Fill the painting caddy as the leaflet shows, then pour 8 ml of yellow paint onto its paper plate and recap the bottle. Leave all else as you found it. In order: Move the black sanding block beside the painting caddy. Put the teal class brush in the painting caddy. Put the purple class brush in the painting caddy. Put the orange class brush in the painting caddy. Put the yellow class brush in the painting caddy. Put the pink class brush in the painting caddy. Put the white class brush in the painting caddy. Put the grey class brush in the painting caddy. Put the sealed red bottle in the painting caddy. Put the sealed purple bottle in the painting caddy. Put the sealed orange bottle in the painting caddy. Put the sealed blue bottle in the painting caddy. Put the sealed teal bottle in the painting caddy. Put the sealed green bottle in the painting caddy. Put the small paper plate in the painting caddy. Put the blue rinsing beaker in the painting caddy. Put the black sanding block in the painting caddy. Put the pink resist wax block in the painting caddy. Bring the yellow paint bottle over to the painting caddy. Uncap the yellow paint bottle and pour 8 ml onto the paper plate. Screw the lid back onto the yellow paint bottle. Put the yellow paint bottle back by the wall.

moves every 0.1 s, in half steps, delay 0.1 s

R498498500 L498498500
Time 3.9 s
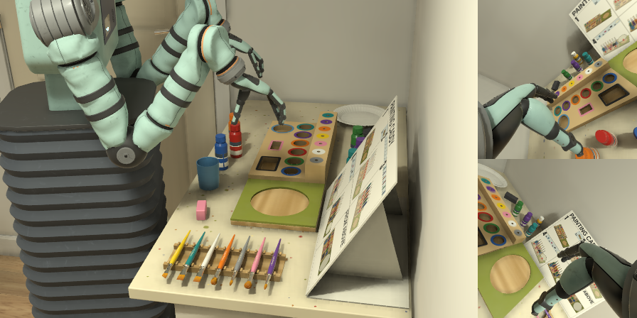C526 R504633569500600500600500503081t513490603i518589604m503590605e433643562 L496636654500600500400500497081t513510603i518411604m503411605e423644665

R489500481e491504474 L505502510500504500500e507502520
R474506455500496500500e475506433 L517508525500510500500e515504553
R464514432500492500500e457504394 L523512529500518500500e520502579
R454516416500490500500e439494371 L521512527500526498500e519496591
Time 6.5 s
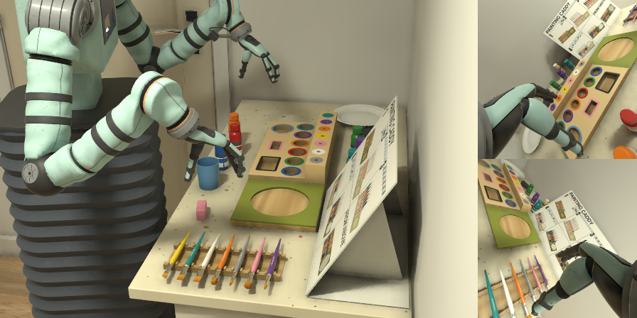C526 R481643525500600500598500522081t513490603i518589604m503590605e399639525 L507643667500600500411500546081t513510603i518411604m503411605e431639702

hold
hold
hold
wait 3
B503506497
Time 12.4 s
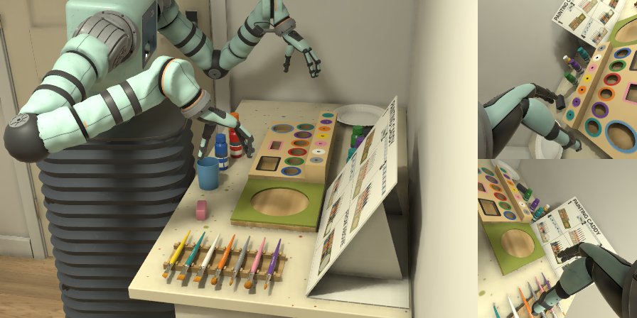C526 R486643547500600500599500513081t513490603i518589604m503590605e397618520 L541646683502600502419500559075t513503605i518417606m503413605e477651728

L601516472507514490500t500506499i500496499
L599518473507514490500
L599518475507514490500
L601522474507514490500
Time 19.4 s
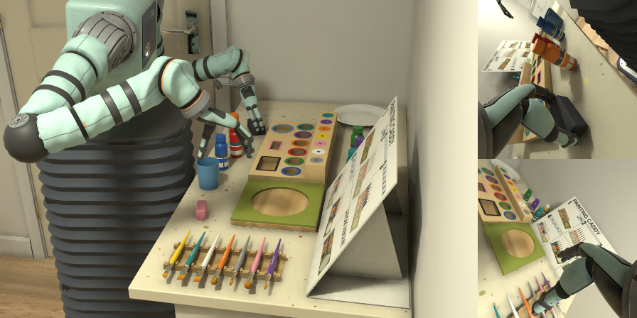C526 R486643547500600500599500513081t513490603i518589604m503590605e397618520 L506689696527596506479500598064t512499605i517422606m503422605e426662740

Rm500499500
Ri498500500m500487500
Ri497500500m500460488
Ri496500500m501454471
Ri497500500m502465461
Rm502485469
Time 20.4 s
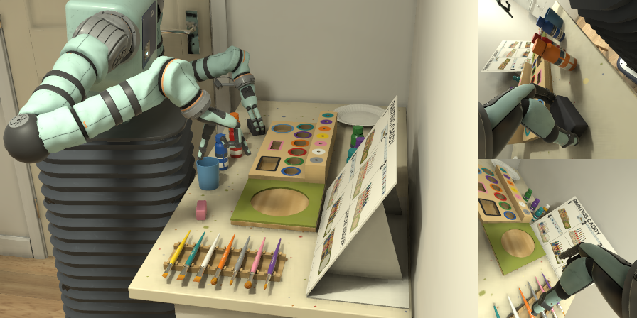C526 R486643547500600500599500513061t513490603i513589604m505537563e397618520 L506689696527596506479500598064t512499605i517422606m503422605e426662740

R461498454510506499500t500511501i500489501 L500500500t500499500i500501500m500501500
R451502439520512499500t500513501i500488501 L498498500t500501500i500499500m500499500
R446508433528516498500t500512500i500491499 Lt500501500i500498500m500498500
R448524435530516498500t500511500i500491499e447536549 L498496502t500501500i500498500m500497500
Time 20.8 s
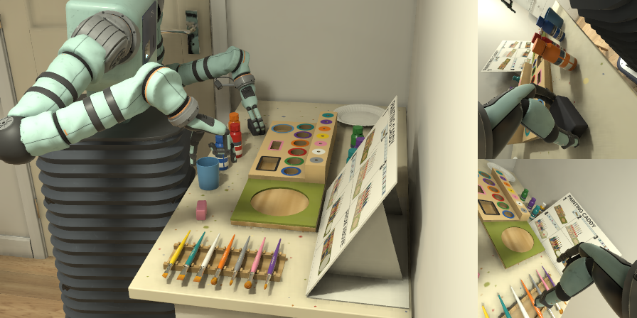C526 R479643539501600508600498508046t513499605i513577606m505537563e387621525 L506689696527596506479500598068t512501604i517421606m503421605e426663740

R455542440530516498500t500512500i500489500 L500490502t500502500i500498500m500497500
R465562454530516500500t500512500i500487500 L500464500500498500500t500505500i500495500m500495500
R474576469528518500500t500510500i500488500 L500440500498494502500e521490519
R485582483528518498500t500508500i500495500 L502442500494484506500e523492513
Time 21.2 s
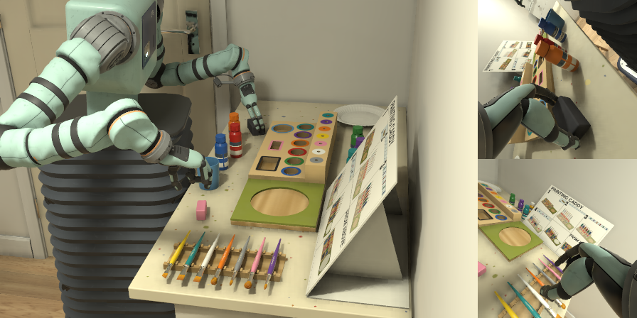C526 R469652527505595532600496495025t513513605i513565605m505537563e378630536 L506686696527596506479500598075t512504604i518417606m503417605e427662742

R494584492530518498500t500504500i500495500 L502454500493472512500e520494507
R498586496530516500500t500503500 L502458498491466515500
R498584498526516501500t500500499i500499500e518548535 L502460496491466515500
R498572498520512499500t501511497i501490497m500500499 L502462494493466512500
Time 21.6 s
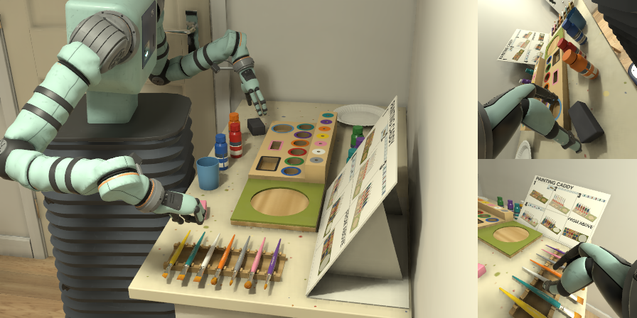C526 R468672525512585552598498481015t513520605i513557605m505537563e379640544 L506675696518598506461502592080t512507604i518415605m503415605e432660744

R500554500512508499500t499502500i499499500m500499500 L503464490493466512500
R500528502t500506499i500493498m500500499 L503468482491466515500
R498506502500502500500t501515496i502485495m500500497 L501474478491468515500e529504486
Rt500498501i500503501m499500500 L501484478495474510500
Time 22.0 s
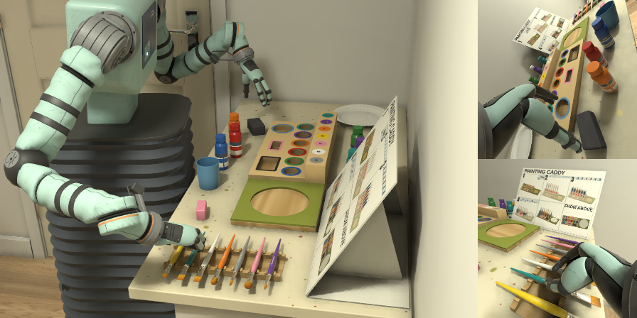C526 R468684525516578560597500475007t513525604i513553604m506537562e382647549 L506668693506600503438501578080t512507604i518415605m503415605e438660745

R500496500m500500501 L501492482496480506500
L499496490496490504500
Rm500500501
hold
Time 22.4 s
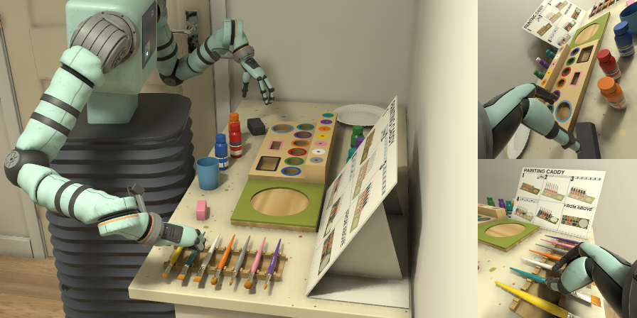C526 R468684525516578560597500474008t513525604i513554605m505537562e382647549 L506666689500600500427500568080t512507604i518415605m503415605e441661742

hold
R498516500500496500500
R498534498500494500500t500504500i500497500
R500524498500496500500t500506500i500495500
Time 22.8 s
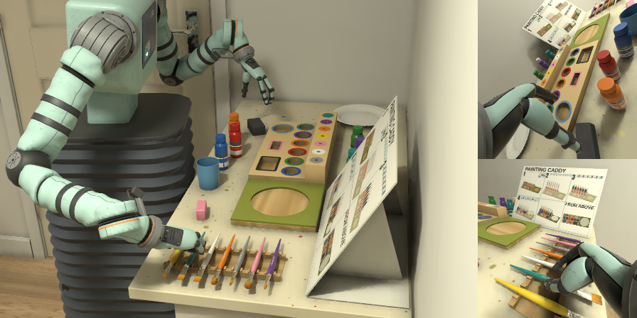C526 R468687525515578560597500476010t513523605i513555605m505537563e383648549 L506666689500600500427500568080t512507604i518415605m503415605e441661742

R500508500i500495500
R498500502t500505500i500495500
R498500502t500505500i501495500
Rt500505500i501494500
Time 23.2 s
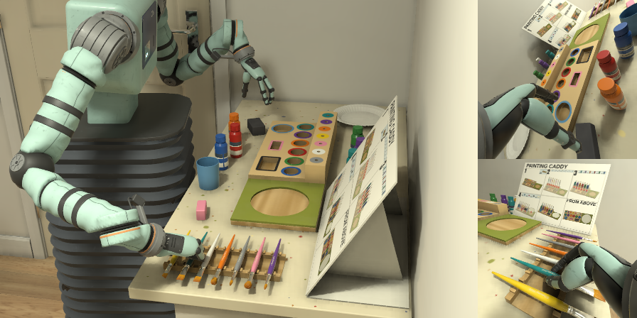C526 R468690525514578560597500477002t513529605i513550606m505537563e384649549 L506666688500600500427500568080t512507604i518415605m503415605e441661742

Rt500504498i501496498m500500499
Rt500505497i500494497m500500497
R500500502
Rm500500497
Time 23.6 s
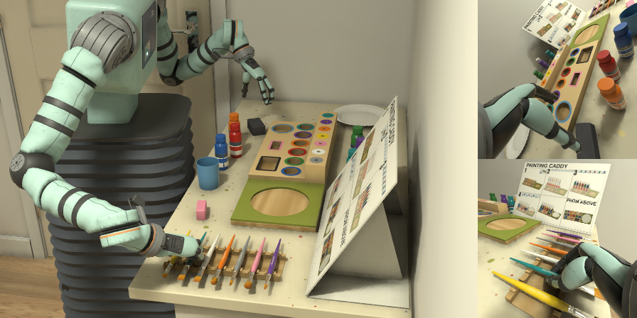C526 R468690525514578560597500477000t513530604i513548605m505537561e384649549 L506666689500600500427500568080t512507604i518415605m503415605e441661742

Rm500500497
R498492500
R498464500498496498500
R500432502496492494500i501496499m500500498
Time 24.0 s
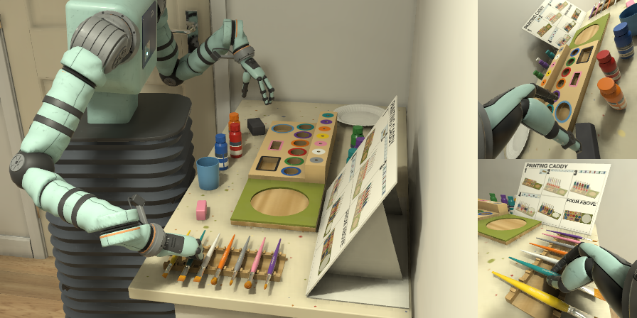C526 R468689525514578560597500478000t513530604i513548605m505537558e384649549 L506666689500600500427500568080t512507604i518415605m503415605e441661742

R500408502489486489500e483472481
R498394504485480483500e485470479
R500388506483476481500e487468475
R505390512483476479500
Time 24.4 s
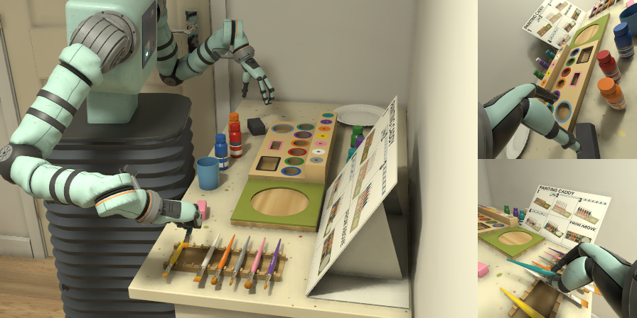C526 R468669525515583554599489490000t513530604i514549605m505537556e380643545 L506666689500600500427500568080t512507604i518415605m503415605e441661742

R516398531485476479500
R527414551485476481500
R538440574483474479500
R547466590483474479500e532530504
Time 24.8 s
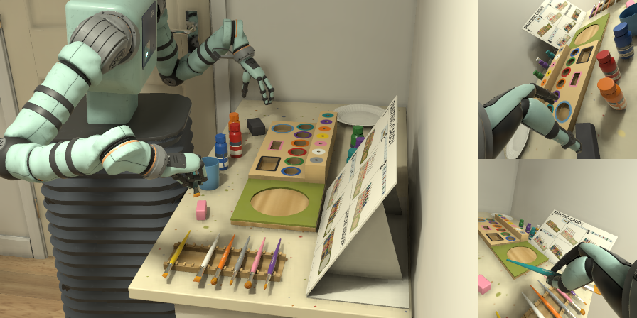C526 R472649533518587545596475510000t513530604i514549605m505537556e380637540 L506666688500600500427500568080t512507604i518415605m503415605e441661742

R551484595483476479500e543542510
R551494597483476479500e547544511
R551496597485476479500e553542511
R551496597485476479500t501505499i500495498e559540513
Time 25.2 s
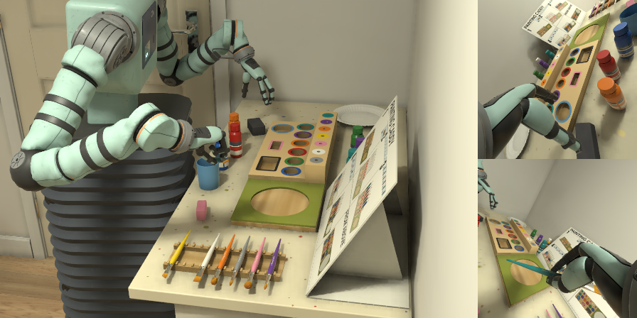C526 R484647553524590537587464532000t513530604i514549605m505537556e388645541 L506666689500600500427500568080t512507604i518415605m503415605e441661742

R552496599483476479500e567540512
R551496597481476479500e573540514
R551496597483476479500e579536518
R551496597483476479500e581534524
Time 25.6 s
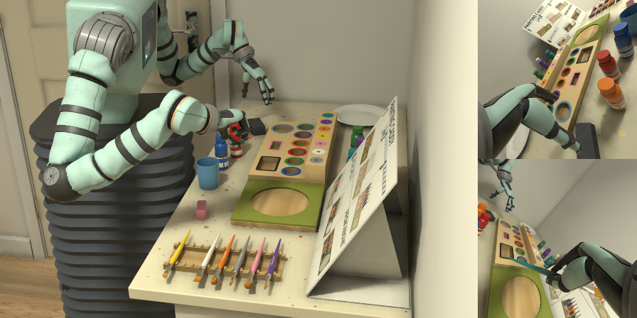C526 R496647574531590529574457552000t513530604i513548605m505537556e402653543 L506666689500600500427500568080t512507604i518415605m503415605e441661742

R549496597483476479500e586530529
R549496597483476479500e588526533 L498498500
R549496597483476479500e588522539
R549496597483474479500e589518545
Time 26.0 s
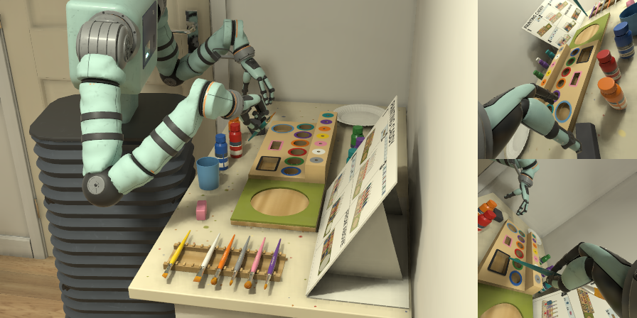C526 R508647595540588524556456570000t513530604i513548605m505537556e421660549 L506666689500600500427500568080t512507604i518415605m503415605e441661742

R549496597481474479500e587512547
R549498597481476479500e583506551
R549498597483476481500e579502554
R549498597483476481500e577496556
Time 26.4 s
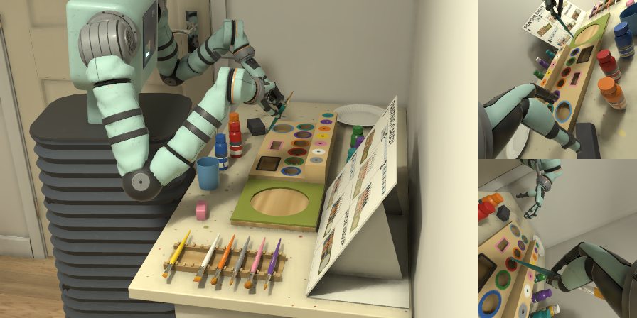C526 R520647616549585520535460585000t513530604i513548605m505537556e440663559 L506666689500600500427500568080t512507604i518415605m503415605e441661742

R551496597483476479500e573490556
R551496595483476479500e571486556
R549498595483476479500e569480554
R549498597483476479500e572468540
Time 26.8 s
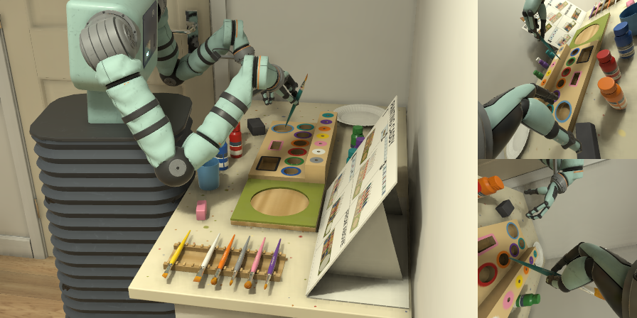C526 R532647636557580518513469594000t513530604i513548605m505537556e456661571 L506666689500600500427500568080t512507604i518415605m503415605e441661742

R549498595483476479500e576456530
R549498593483476479500e578448528
R549498595481474479500e580438532
R549498595483474479500e582426532
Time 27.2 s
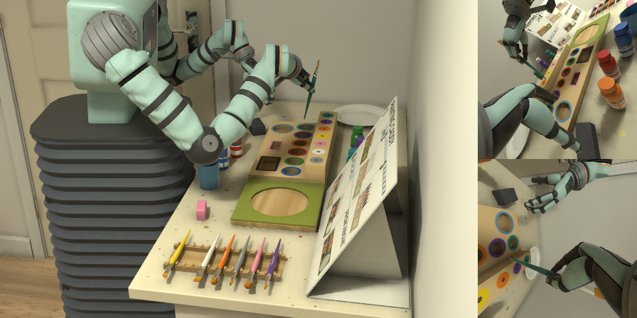C526 R544647657566573519492482598000t513530604i513548605m505537556e473652578 L506666689500600500427500568080t512507604i518415605m503415605e441661742

R549500593483476479500e580414534
R547504588483478479500e570410542
R538512566489484485500e543436546
R524518543493490490500e516472543
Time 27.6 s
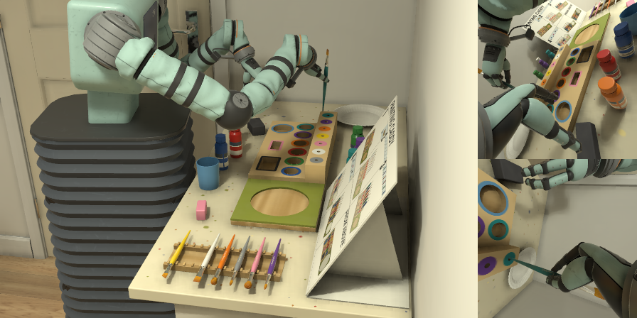C526 R555648677572566521474498596000t513530604i513548605m505537556e490634586 L506666689500600500427500568080t512507604i518415605m503415605e441661742

R511512521
hold
hold
hold
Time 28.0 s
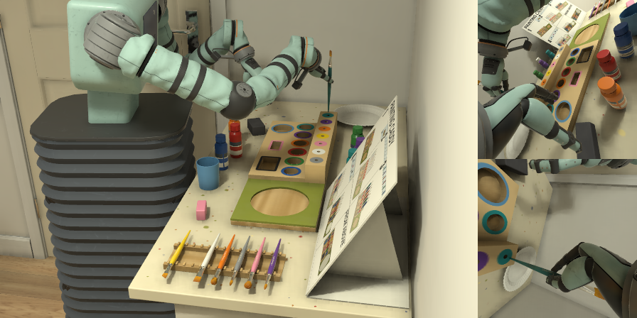C526 R558651682573564522471500596000t513530604i513548605m505537556e492630592 L506666689500600500427500568080t512507604i518415605m503415605e441661742

hold
hold
R496500498
R494502496
hold
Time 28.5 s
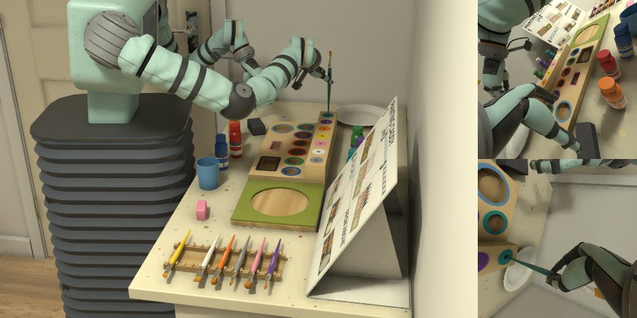C526 R558651682573564522471500596000t513530604i513548605m505537556e492631592 L506666689500600500427500568080t512507604i518415605m503415605e441661742

hold
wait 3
R498496496
hold
Rt502505499
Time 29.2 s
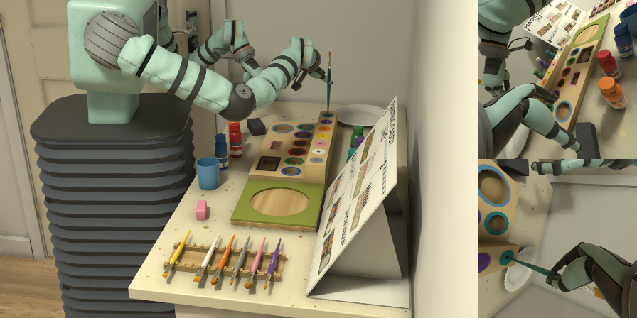C526 R557651681573564522471500596000t513530604i513548605m505537556e491631591 L506666689500600500427500568080t512507604i518415605m503415605e441661742

hold
hold
R496502498498500498500
R496506498
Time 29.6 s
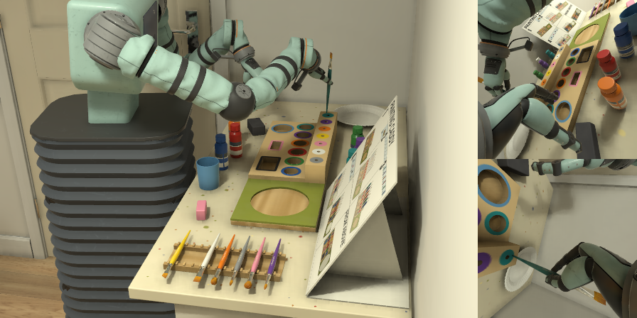C526 R557652681573564522471501596000t514530604i513548605m505537556e491631591 L506666689500600500427500568080t512507604i518415605m503415605e441661742

R498506498498500500500
R498506498
hold
hold
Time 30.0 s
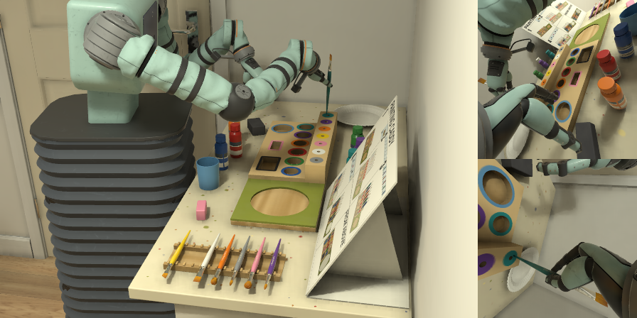C526 R557653681574564521471502596000t514530604i513548605m505537556e491631592 L506666689500600500427500568080t512507604i518415605m503415605e441661742

hold
R498492498500500498500
R498488498498500498500
R498492496492500496500t499504499
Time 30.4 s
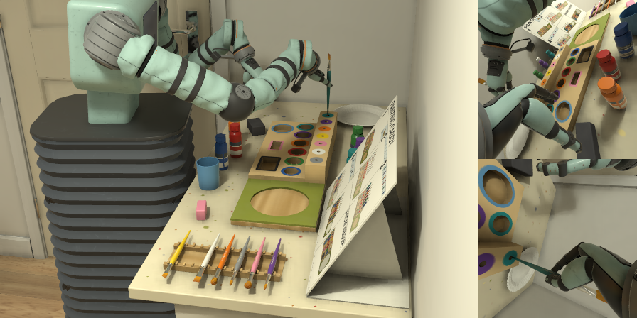C526 R557653681574564521471502596000t514530604i513548605m505537556e491631592 L506666689500600500427500568080t512507604i518415605m503415605e441661742

R498496496490500493500
R498496498492500494500
hold
hold
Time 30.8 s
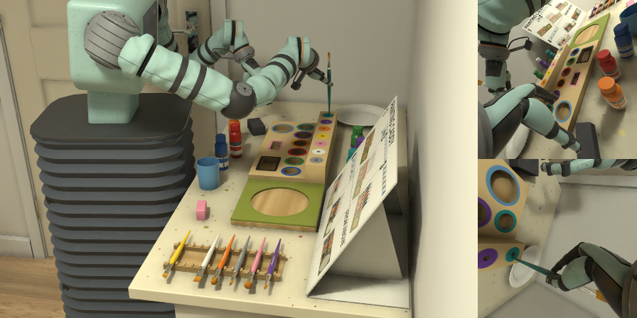C526 R557652681576563517471509595000t514530604i513548605m505537556e492630592 L506666689500600500427500568080t512507604i518415605m503415605e441661742

hold
R498494496506500504500
R496494496510500505500
R496496496506500504500
hold
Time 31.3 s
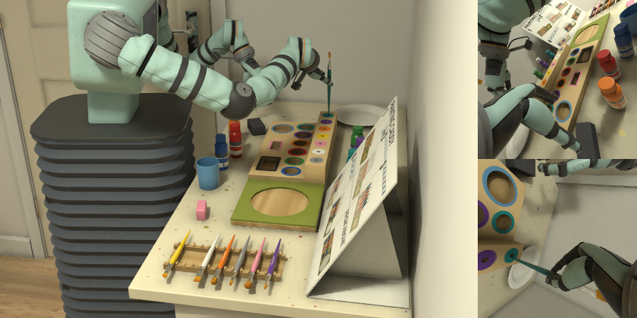C526 R557652681575564519471505596000t514530605i513548605m505537556e492631591 L506666689500600500427500568080t512507604i518415605m503415605e441661742

hold
R498500500502500500500
R498502500
R498504498
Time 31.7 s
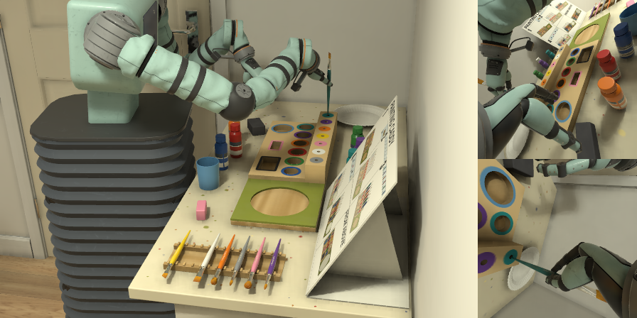C526 R557653681574564520471504596000t514530605i513548605m505537556e491631591 L506666689500600500427500568080t512507604i518415605m503415605e441661742

R498506498
hold
R498498498
hold
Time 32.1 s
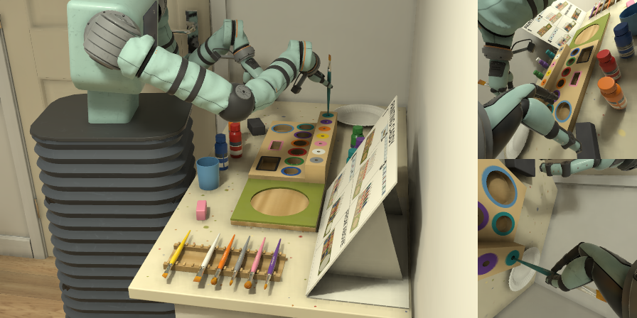C526 R557654681574564520471503596000t514530605i513548605m505537556e491631592 L506666689500600500427500568080t512507604i518415605m503415605e441661742

hold
R498506498
R498516498
R496520498
R496522498
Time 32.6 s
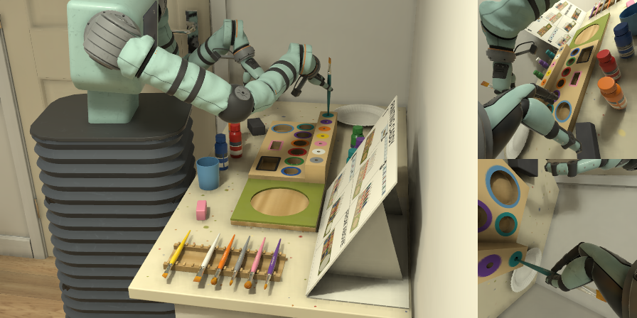C526 R557657681574564520471504596000t514530605i513548605m505537556e491632592 L506666689500600500427500568080t512507604i518415605m503415605e441661742

R498526498
R498528498
R498530498
R498528498
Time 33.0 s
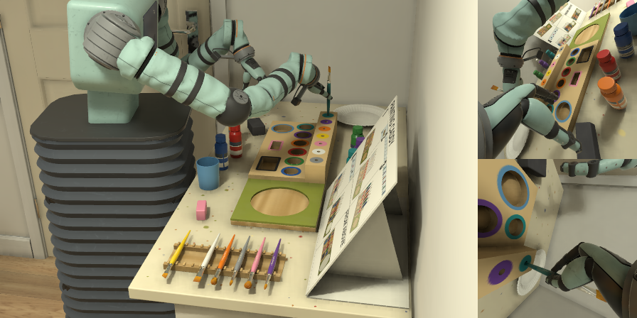C526 R557664681574564520471504596000t514530605i513548605m505537556e489635592 L506666689500600500427500568080t512507604i518415605m503415605e441661742

R496514498
R496502498t500506498
hold
hold
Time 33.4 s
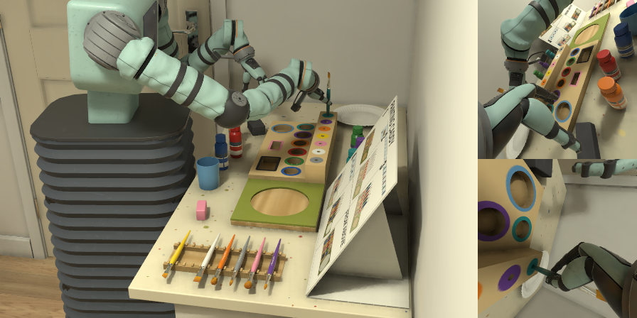C526 R557667681574564520471503596000t513530604i513548605m505537556e488636593 L506666689500600500427500568080t512507604i518415605m503415605e441661742

Rt500504499i501497499
R498498498t500501500i500499500
Rt500499500i500501500
R498494498t500499500
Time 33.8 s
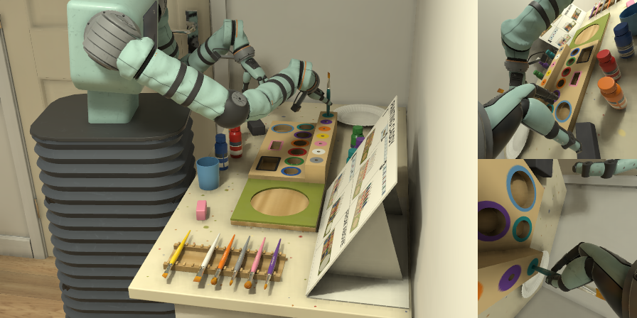C526 R557667681574564520471503596001t513529605i513549605m505537556e488636593 L506666689500600500427500568080t512507604i518415605m503415605e441661742

Rt500498500i500502500
R496492496t500497500i499502500
R479482481t500494500i499505500m500500501
R462474460502502502500t500498500i500502500m500499503
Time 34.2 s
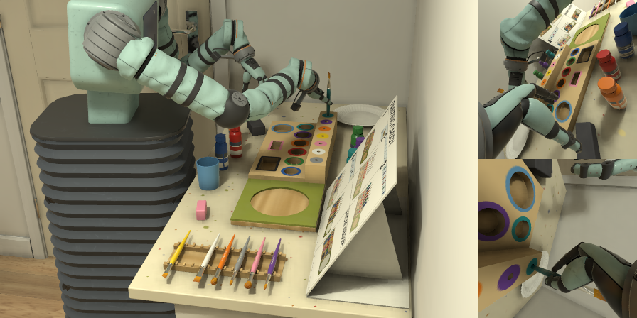C526 R556666680574564520471504596005t513527605i513551605m505537556e488636593 L506666689500600500427500568080t512507604i518415605m503415605e441661742

R458478436506512506500t500497500i500503500
R464488420511522511500i500502500m500499503
R469496412515528515500m500500502
R473502409515530515500m500500502e445544441
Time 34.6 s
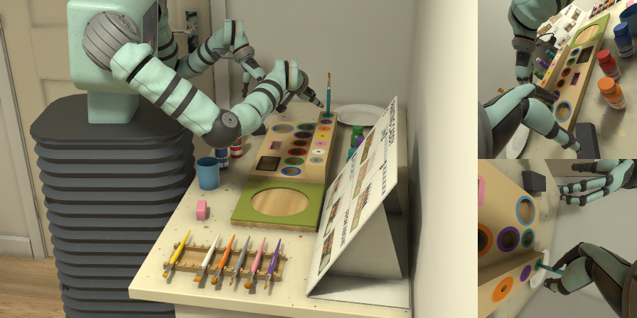C526 R548663666572567516482496598009t513524605i513555605m505536560e483642579 L506666689500600500427500568080t512507604i518415605m503415605e441661742

R475504409515530515500m500500502e441540447
R477504409515530515500e443532449
R477504409515530515500m500501501e443526451
R477504409515530515500m500501501e441524453
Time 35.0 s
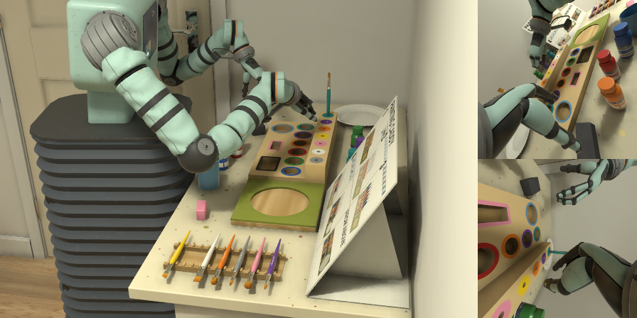C526 R543664646567574508506484599010t513523605i513555605m505536562e470651567 L506666689500600500427500568080t512507604i518415605m503415605e441661742

R477504409515530515500e442520457
R479504409515530515500e442516459
R479504409515530515500e442510459
R477504407513530515500e440508461
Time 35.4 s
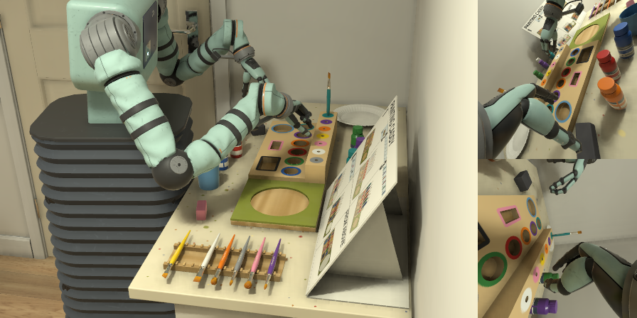C526 R538666626559581503529475592011t513523605i513555605m505537562e457655557 L506666689500600500427500568080t512507604i518415605m503415605e441661742

R477504407513532515500
R477504409515532515500
R477504409515530515500
R479504409515530515500
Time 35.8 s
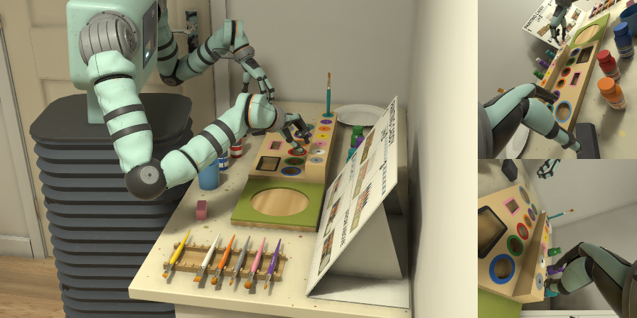C526 R532667606550587500553470580011t513523605i513555605m505537562e444656548 L506666689500600500427500568080t512507604i518415605m503415605e441661742

R479504409515530515500
R477504409513530515500e451492475
R477504409513530515500e453490479
R479504409513530515500e455486476
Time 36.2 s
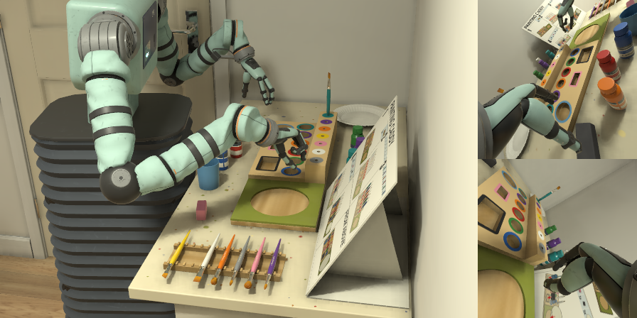C526 R527669585539592500572469562011t513523605i513555605m505537562e432654541 L506666689500600500427500568080t512507604i518415605m503415605e441661742

R479504409513530515500
R477504411515530515500
R477504411515532515500
R479504409513530515500
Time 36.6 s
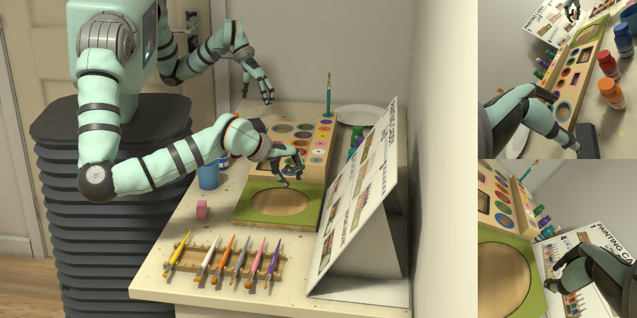C526 R522670565528596504587473540011t513523605i513555605m505537562e422650535 L506666689500600500427500568080t512507604i518415605m503415605e441661742

R479504409513530515500e473480481
R477504409513530515500e475482485
R477504409513530515500e479480483
R479504411513530515500e483476483
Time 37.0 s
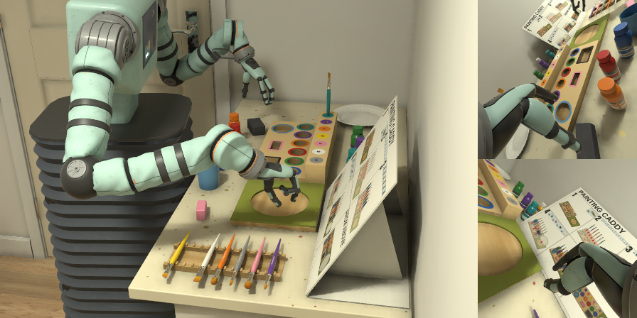C526 R517672545518598509597481516011t513523605i513555605m505537562e416645531 L506666688500600500427500568080t512507604i518415605m503415605e441661742

R479506411513530515500e487476483
R477510409513530515500e491478484
R477518413513530515500e495486488
R480528421513528513500
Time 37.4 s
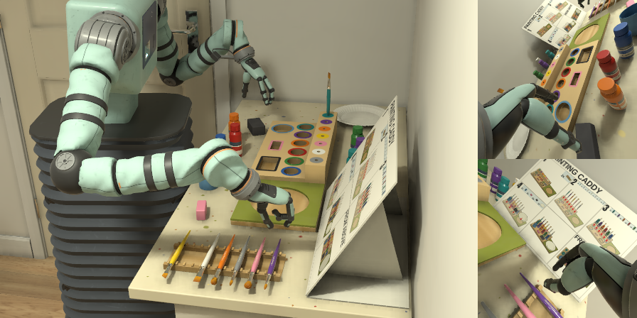C526 R512675525510598517599492492011t513523605i513555605m505537562e412640527 L506666688500600500427500568080t512507604i518415605m503415605e441661742

R487538449509522512500
R493542476504514508500
R496526494
hold
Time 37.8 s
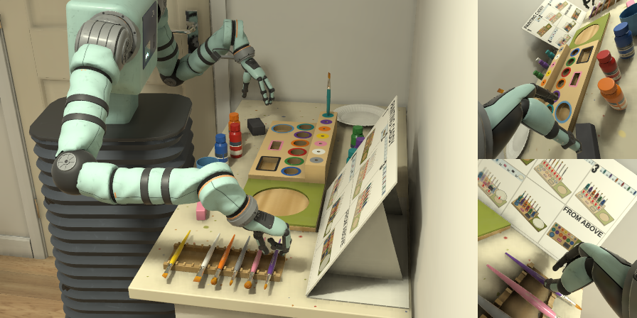C526 R509683515505597523598500478011t513523605i513555605m505537562e413640527 L506666688500600500427500568080t512507604i518415605m503415605e441661742

R498496502
hold
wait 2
R500496504
hold
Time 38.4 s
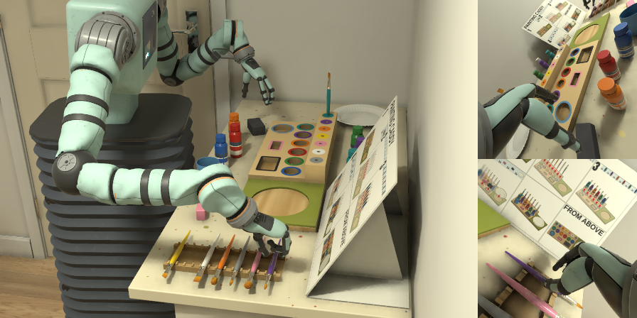C526 R509684515505597523598500478011t513523605i513555605m505537562e413640527 L506666688500600500427500568080t512507604i518415605m503415605e441661742

hold
hold
R498516502500502500500
R496534502t500503500i500498500
R496524502t500506500i500496500
